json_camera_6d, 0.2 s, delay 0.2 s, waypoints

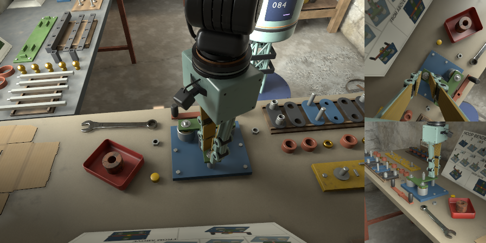R 71 61 562, 4 65 76, -47 -66 59, 28. Camera 562, -5 -65 -76
{"arm": {"position": [0.071, 0.061, 0.562], "rotation": [-0.884, 0.380, -0.273, -0.466, -0.659, 0.591], "gripper": 0.028}}

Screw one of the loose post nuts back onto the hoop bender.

{"arm": {"position": [0.069, 0.061, 0.562], "rotation": [-0.413, 0.704, -0.578, -0.909, -0.282, 0.305], "gripper": 0.028}}
